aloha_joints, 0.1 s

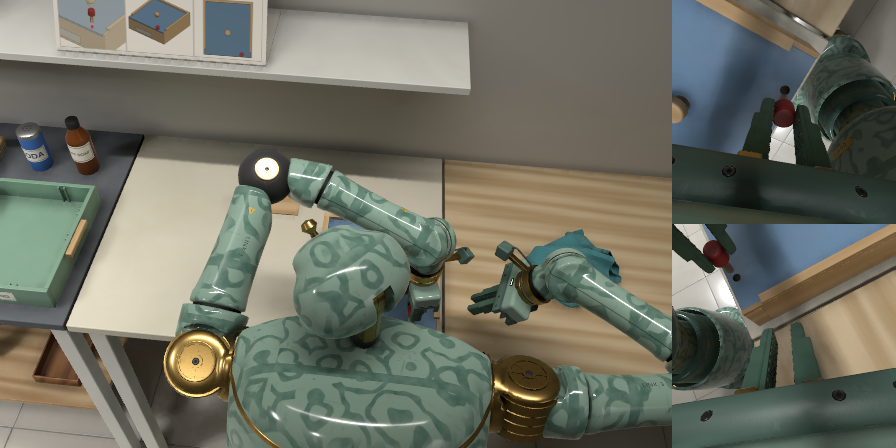R joints 89 88 -70 144 125 -67 -4, 373 -207 133, 17 59 -79, 96 -26 1, 15. L joints 131 -5 -99 105 138 -87 55, 347 -88 131, 1 1 -100, -97 -25 -1, 20. Torso joints 204. Base. Camera -367 -3 1213, 64 6 -77, 11 -99 2
[2.287, -0.084, -1.735, 1.841, 2.417, -1.525, 0.959, 0.18, 1.554, 1.527, -1.219, 2.506, 2.177, -1.173, -0.068, 0.14, 0.204, 0.000, 0.000, 0.000]

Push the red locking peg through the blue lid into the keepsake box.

[2.276, -0.094, -1.743, 1.834, 2.402, -1.518, 0.959, 0.10, 1.554, 1.527, -1.219, 2.506, 2.177, -1.173, -0.069, 0.14, 0.204, 0.000, 0.000, 0.000]
